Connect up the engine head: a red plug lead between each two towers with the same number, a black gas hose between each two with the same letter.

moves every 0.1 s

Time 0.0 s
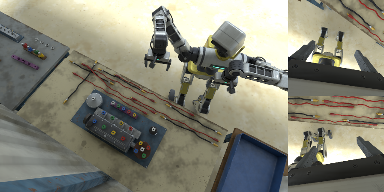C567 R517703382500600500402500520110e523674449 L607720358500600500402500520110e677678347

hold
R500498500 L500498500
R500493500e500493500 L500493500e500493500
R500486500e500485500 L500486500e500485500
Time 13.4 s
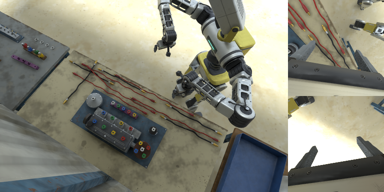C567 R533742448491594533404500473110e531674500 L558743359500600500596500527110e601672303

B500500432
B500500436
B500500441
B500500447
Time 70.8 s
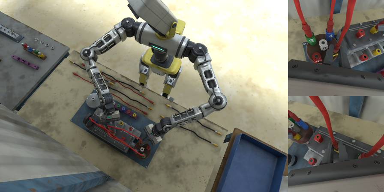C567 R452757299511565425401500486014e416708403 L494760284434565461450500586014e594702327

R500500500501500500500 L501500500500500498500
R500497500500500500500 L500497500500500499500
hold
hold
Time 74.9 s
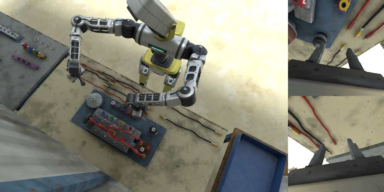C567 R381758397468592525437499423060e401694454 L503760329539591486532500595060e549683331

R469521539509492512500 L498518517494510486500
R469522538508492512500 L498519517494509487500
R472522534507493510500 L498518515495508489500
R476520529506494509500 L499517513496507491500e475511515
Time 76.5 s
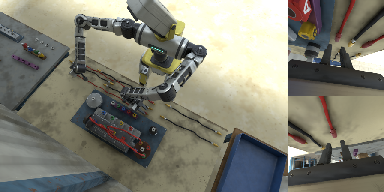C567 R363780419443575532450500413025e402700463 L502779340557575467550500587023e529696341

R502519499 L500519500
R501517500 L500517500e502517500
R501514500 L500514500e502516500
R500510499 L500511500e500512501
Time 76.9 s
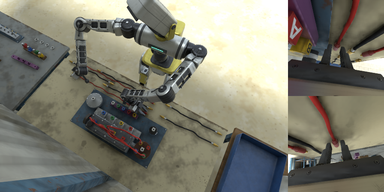C567 R364786419443575532450500413025e402701459 L502786339557575467550500587023e529703342

R500506500e499499495 L500507500
R500503500 L500503500
hold
hold
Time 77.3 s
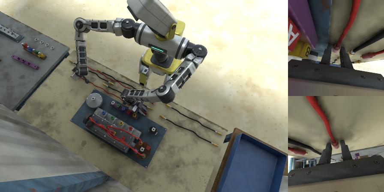C567 R364787419443575532450500413025e401701457 L502787340557575467550501587023e528705342

R500502500500500499475 L500502500500500500477
hold
hold
hold
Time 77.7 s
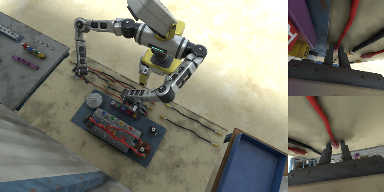C567 R364787419443575532451500413018e401701457 L503787340557575467549500587014e528705342

hold
hold
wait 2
R503494498498500497500 L500492498502499503500
R507486496496500494500 L501482497504499507500
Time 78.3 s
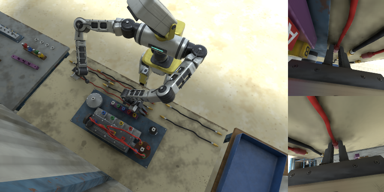C567 R364786418444577532450500413014e401701458 L502786340556576468549500587014e529704341

R514476492494500491500 L502471496505498510500
R520471489493501488500 L503465495507497512500
R526471486492501485500 L504464492508496514500
R531473484491500484500 L505466489508496516500
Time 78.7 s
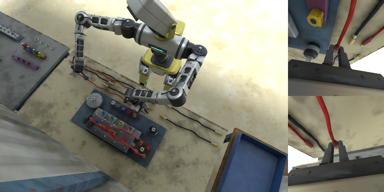C567 R372775414459588524450500414014e403698467 L504772337542588478546501589014e543692332

R535475482491500484500 L506469486508495516500
R537477480491501485500 L506471484508495516500e547482488
R540479478491501485500 L506475481508495516500
R543481477491501485500 L506477480507494516500
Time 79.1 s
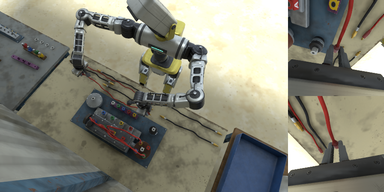C567 R389765405480597511449499414014e404697470 L506759330520598491539500592014e564685326

R545483476491501485500 L505479477506494516500
R547485476491500485500 L505481476506494516500
R549487475492500485500 L505484474505493515500
R550488475492501486500 L505486473505493515500
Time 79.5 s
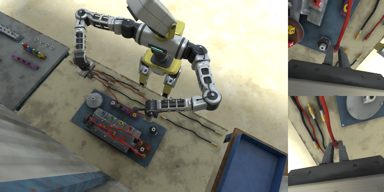C567 R409758395502600498448500414014e403696468 L509751320497600501530500596014e582685326

R550490474492501487500 L504488472504494514500
R550491474492501487500e496494484 L503489471503494514500e515504502
R549492473493500488500 L502490471503494513500
R548493473493500489500 L502492472503493513500
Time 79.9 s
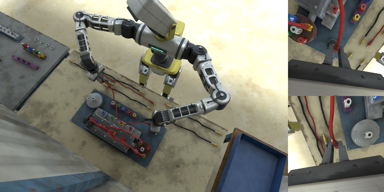C567 R431754384520597487447500415014e402694460 L510746307476597505521500598014e592687327

R549495472493501489500 L501494473502493512500
R547495471493501490500 L500495474501494511500
R546496470494501491500 L499495475501494510500
R546497469494500491500e500497463 L498496477501494510500
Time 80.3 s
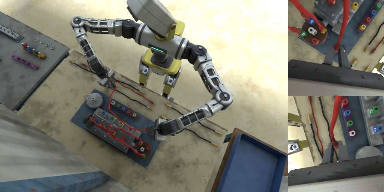C567 R452752371534591478446500416014e401693447 L510743296459591504511500599014e596691328

R545498468494500491500e503497460 L497498478501494510500
R543498466495501492500 L496498480500493510500
R542498465495501493500 L496499482500493509500
R541498464495501493500 L495498484500494508500
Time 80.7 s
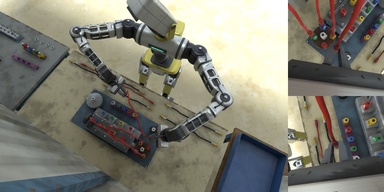C567 R471751357545585471446500416014e403693429 L509742287446584500501500600014e598694328

R539499462495501493500 L494499486500494508500
R538500461495501494500e516505459 L493500487500494508500
R537500461495501494500e520503459 L493501488499494507500e500505501
R536501460495501494500 L492501490499494507500e500502500
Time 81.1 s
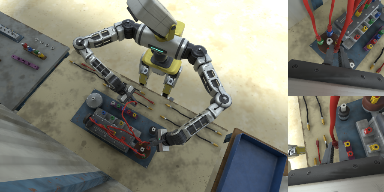C567 R489751340553578465445501417014e410695410 L506742281437578495492500600014e598698328

R535501459495501494500 L491500491499494507500
R535503458496501495500 L491503492499494507500
R534503457496501495500 L491504492499493507500
R532504458496501496500 L490505493499493506500
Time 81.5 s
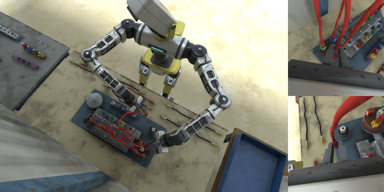C567 R503751325558571461444501417014e422701395 L502743278431571489484500599014e598699328

R527506461496501496500e530514475 L490506495499494505500
R521508466497501497500e528511479 L490508496499495504500
R513509475497501498500 L492508496499496503500
R507509484 L494508497499497502500
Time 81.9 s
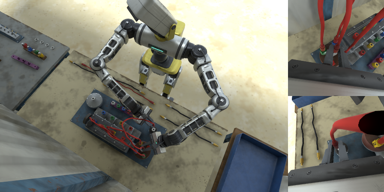C567 R515754309562566457443500418014e434706386 L498746275427566481475500597014e596702328

R502505493 L497505499
L499502500
R499500500
hold
hold
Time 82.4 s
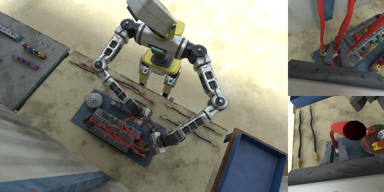C567 R516756307562565457443500418014e435708385 L497748275427565480474500596014e595703328

R500500500
R500503499 L500502500501500499500
R500509499 L499508500
R500512499501500500500 L499511499
R500512499 L500511499
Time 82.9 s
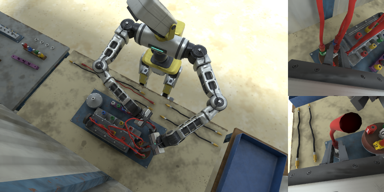C567 R516759306562566457443500418014e436710385 L497750275427566480474500596014e594704328

R500510500 L500511500
R499512500501500501500 L501513500501500499500
R499510500 L501511500
R499507500 L501509500
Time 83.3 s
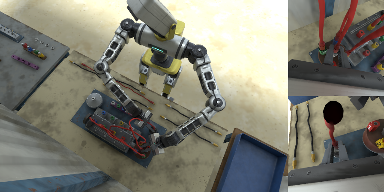C567 R516763306562566457443500418014e437712385 L497754275427566481474499596014e594706328

hold
L501504500
hold
R499507500 L501509500501500498500
R498514501502500501500 L502516500501500497500
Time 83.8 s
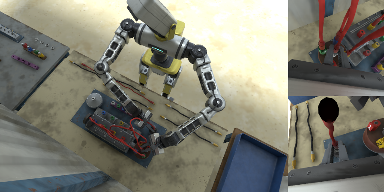C567 R516763306562566457443500418014e437713385 L497755275427566481474499596014e594706328

R498521501503500502500 L503525500502500496500e494504499
R497527501504500503500 L504532501503500495500
R497527501504499504500 L504532501
L504533501504501494500
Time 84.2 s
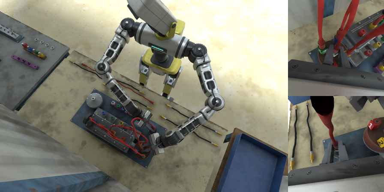C567 R516765306562565456443500418014e438715385 L497756275427565479473500596014e593707328

R497528501506500504500 L504533500505501493500
hold
hold
hold
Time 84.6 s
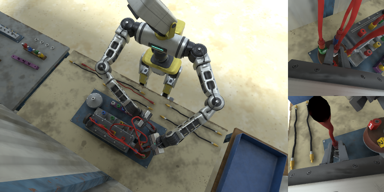C567 R516765306562565456443500418014e438715385 L497756275427565480473500596014e593708328

R499513500504499502500 L502515500502500496500
R500501500502499501500e498492499 L500500500501500498500
R500498500501500501500 L500497500500500499500
hold
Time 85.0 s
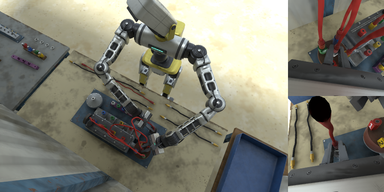C567 R516765306562565457443500418014e437713385 L497756275427566480473500596014e594707328

R500497500 L500496500
hold
R500500500 L500500500
hold
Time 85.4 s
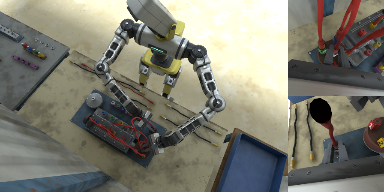C567 R516765306562566457443500418014e438713385 L497756275427566480473500596014e594706328

hold
L500500500500500500500
hold
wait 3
R500500500500500500510 L500500500500500500510
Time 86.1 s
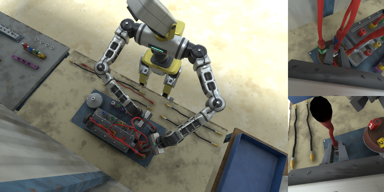C567 R516765306562566457443500418014e438713385 L497756275427566480473500596017e594706328

R500500500500500500508 L500500500500500500508
hold
R497497503 L505496501
R491490507 L512488504501501499500
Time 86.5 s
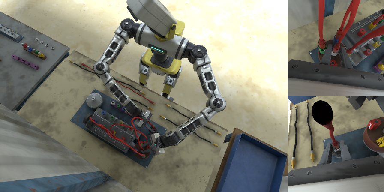C567 R515763307562566457443500418022e437712385 L498755275427566480473500596022e595706328

R485485511501499502500 L521480508501502497500
R481483514503499505538 L528477512501503495538
R477483519505499507500 L534477518502504492500
R473485523507499509500 L537477526503506489500
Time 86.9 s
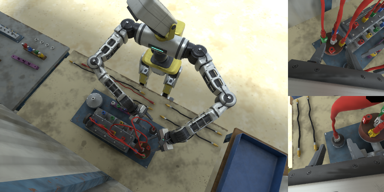C567 R506756314557573461444500417060e429705389 L511745282433573485478500598060e605700331

R470488527508499511500e481472513 L536481533503507488500e528482512
R468490530508499511500e482473514 L534485538502507488500e527484515
R465492532507499511500e481477519 L533490543502506488500e526487516
R463494535507498511500e481480521 L531494546502506487500
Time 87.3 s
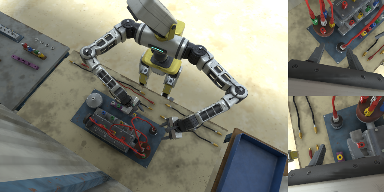C567 R491752327544585470445499416060e421694396 L526738299446584493487500599060e617693337

R462494537508498511500 L527497546502507487500
R461496539508499511500 L523500545502507487500
R461498539508499511500 L520502543502507487500
R460499539508499511500e485486528 L516502540501507487500
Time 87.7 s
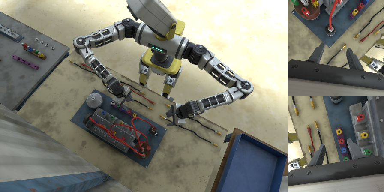C567 R474750344530593481447500416060e412688407 L535738318462593499497500600060e623691343

R460500539507499511500 L511503536500507487500
R460501540507498511500 L507504532500506487500
R460502540508498511500 L503505528500506487500
R460503539508499511500 L499507525500507487500
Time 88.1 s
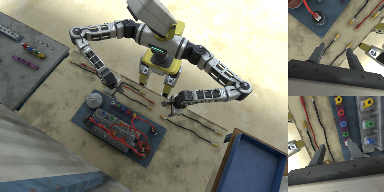C567 R459750359517598490448500415060e406684421 L538739330478598501506500600060e621689341

R460503539507499511500e491495531 L496508521500507487500e474490484
R460504539507499511500 L494508518499507487500e470489483
R461506539507499511500 L492509516498507487500e466489483
R461507539507499511500 L489510514498507487500e461492483
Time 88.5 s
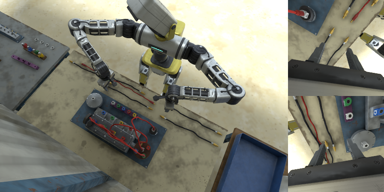C567 R440752378498600501449500414060e403684435 L535744339501600500517500598060e608685333

R460507539507498511500 L488511513498507487500
R460507539507498511500 L487512512497507487500
R461508539507499511500 L487513512497506488500
R461509539506499511500e502508534 L486514512497506488500
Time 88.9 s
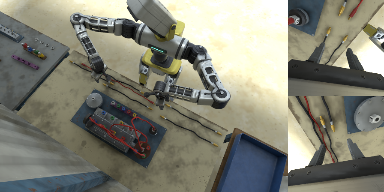C567 R422755395482598510451500413060e401688451 L529749344520598495527500596060e589683327

R461510538506499511500e503509536 L486515511496507488500
R461510538506499512500e505515535 L486516512496507488500
R462512538507499512500 L487518513496506488500
R462512537507499511500 L488518513495506489500
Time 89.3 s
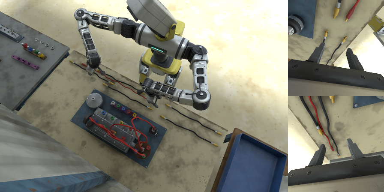C567 R405760411466592519452500412060e403694467 L523756349537592486536499593060e568685326

R462512537506499511500 L488518513495507489500
R462513538506499511500 L489518514495507489500
R463514538506499511500e513509530 L490519516495506490500
R463514537505499510500e514503526 L491520516495506490500e459512516
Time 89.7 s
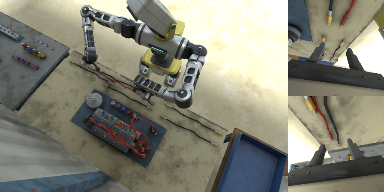C567 R389766428452584526453500411060e409700481 L519764356549584475545500589060e548690330

R466514534505499509500e512501521 L493518516496505491500e461505518
R470514530504499509500e510502516 L495516515496504492500e466504518
R477511522503499507500 L497512512497503495500
R484508515502500504500 L499509509498503497500
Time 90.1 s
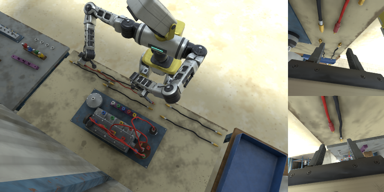C567 R377771439443576530454500411060e413700489 L517771362556576468550500586060e534693337

R491504508501500502500 L500505505499502498500
R497502503
hold
hold
hold
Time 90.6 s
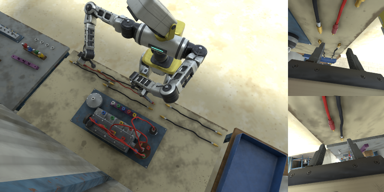C567 R376772441442576530454500411060e414700490 L517772362557575467551499586060e532695339

hold
R501505500500500500465 L498505498499501500465
R503511499500501500500 L497511495499503500500
R503516499 L497517495500504500500
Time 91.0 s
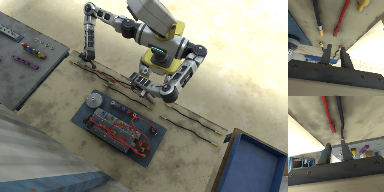C567 R376775440442576530454500411025e413700488 L516775361556575464554500584025e531696339

R503518499500501500500e490496485 L497519495500503501500
R502520500500501500500e490496484 L498520496500502501500
R502520499 L498520497500502500500
R501517499 L499518499
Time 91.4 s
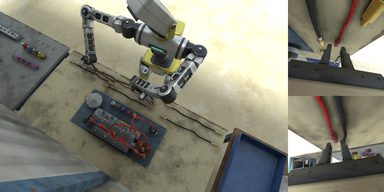C567 R377783440442575531453500412025e409699482 L515782359554575463556500583025e530701340

R500513500 L500514500
R500510501 L500509500
R500507500 L500506500
hold
